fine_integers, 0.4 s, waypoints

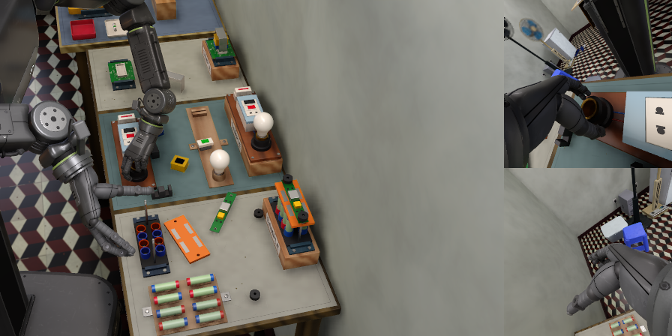R 425 -429 529, 92 0 -39, -19 -88 -44, 81, tips 13 -10 103, 18 89 104, 3 90 105, -11 90 102, -24 88 86. L 314 158 41, 0 1 -100, 52 86 1, 62, tips 13 -2 104, 20 -77 106, 5 -77 106, -8 -34 55, -18 -33 48. Base. Camera 565 -1099 1339, 3 70 -71, 100 2 6
42496,-42896,52940,-23440,5938,-15506,8060,1253,-1036,10329,1775,8899,10427,330,8962,10528,-1055,8990,10218,-2363,8786,8575,31409,15804,4094,-8447,-30251,-159,6245,1264,-189,10440,1968,-7677,10569,535,-7710,10556,-810,-3389,5525,-1836,-3311,4834,0,0,0

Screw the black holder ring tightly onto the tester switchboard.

42543,-42941,52900,-23437,5943,-15517,8060,1252,-1034,10329,1776,8898,10428,330,8961,10528,-1056,8989,10218,-2363,8785,8576,31352,15683,4135,3492,-31160,31,6202,1280,-149,10442,1991,-7746,10563,555,-7648,10553,-812,-3424,5415,-1736,-3311,5017,7,-40,-7
